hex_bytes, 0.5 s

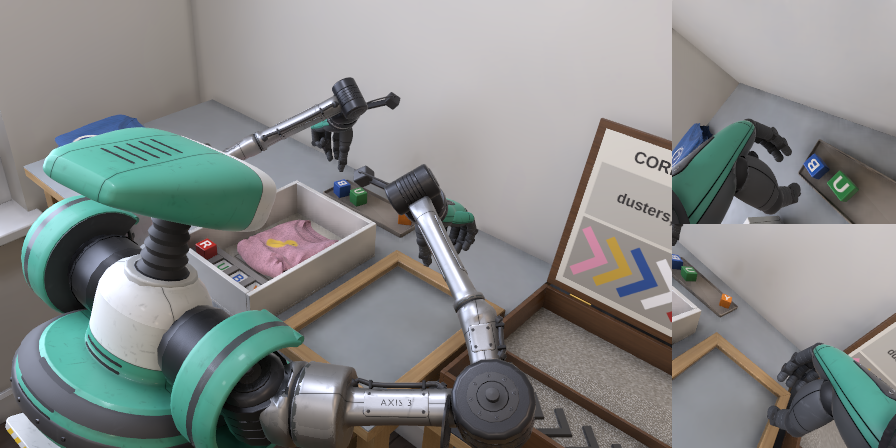R 180 710 975, 5 100 7, 61 -9 79, 34, tips 15 22 125, 21 71 125, 4 71 125, -13 71 121, -28 74 109. L 15 768 1396, 0 100 0, 33 0 -94, 36, tips 15 -21 124, 23 -73 126, 6 -72 126, -10 -40 66, -21 -39 60. Base. Camera 873, 1 56 83, 100 -2 0

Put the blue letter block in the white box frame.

800800800800800800A6D8008008008008008008008008008008008008008008008DA76C96B7FC813645A0C800800800800800800800800800800800800800800800800800800
